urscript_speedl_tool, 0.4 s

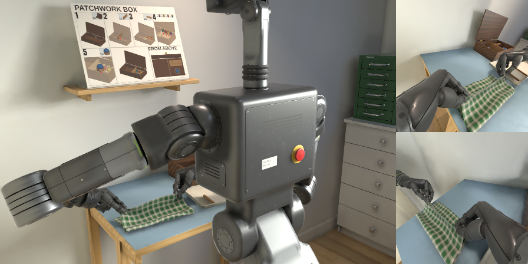R -84 550 1188, -38 70 -60, -83 3 56, 0, tips 14 40 125, 25 48 125, 5 48 126, -10 43 56, -22 42 51. L -264 550 1080, 71 68 18, 26 -2 -96, 0, tips 12 -40 125, 23 -46 124, 2 -48 126, -10 -43 56, -22 -42 51. Base. Camera 604, 0 26 97, 100 2 0

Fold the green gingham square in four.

speedl(in_tool([-0.026, 0.032, 0.011, 0.11, 0.05, 0.11]), a=5) # right
rq_move(255) # right
set_thumb([0.000, 0.000, 0.000]) # right
set_index([0.000, 0.000, 0.000]) # right
set_middle([0.000, 0.000, 0.000]) # right
set_ring([0.000, 0.000, 0.000]) # right
set_little([0.000, 0.000, 0.000]) # right
speedl(in_tool([-0.029, -0.030, 0.008, -0.11, 0.06, -0.10]), a=5) # left
rq_move(255) # left
set_thumb([0.000, 0.000, 0.000]) # left
set_index([0.000, 0.000, 0.000]) # left
set_middle([0.000, 0.000, 0.000]) # left
set_ring([0.000, 0.000, 0.000]) # left
set_little([0.000, 0.000, 0.000]) # left
set_base([0.000, 0.000, 0.000])
